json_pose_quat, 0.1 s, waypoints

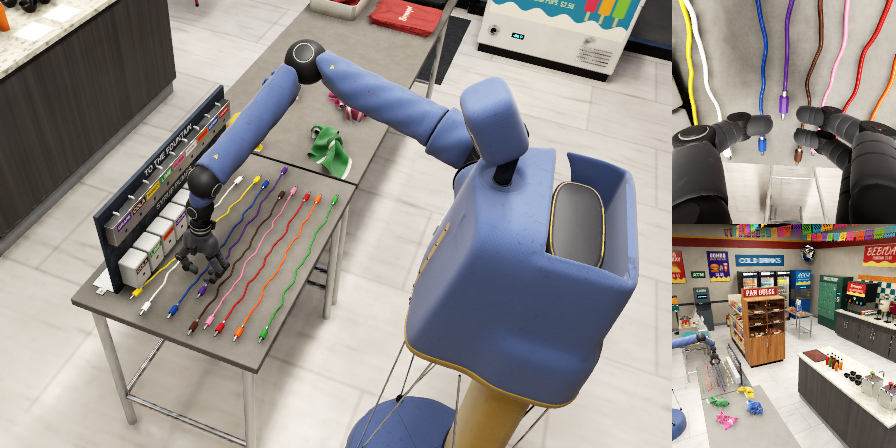R 801 9 78, 1 10 -99, -100 4 0, 25, tips 0 -24 158, 15 23 160, -15 23 160. Base. Camera 151 1082 1547, 16 -69 -71, -95 -30 8
{"arm": {"position": [0.801, 0.009, 0.078], "rotation": [0.038, -0.691, 0.721, 0.033], "gripper": 0.025, "thumb": [0.000, -0.024, 0.158], "index": [0.015, 0.023, 0.160], "middle": [-0.015, 0.023, 0.160]}, "base": [0.000, 0.000, 0.000]}

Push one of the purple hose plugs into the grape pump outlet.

{"arm": {"position": [0.802, 0.007, 0.022], "rotation": [0.042, -0.689, 0.723, 0.039]}, "base": [-0.001, 0.000, 0.000]}
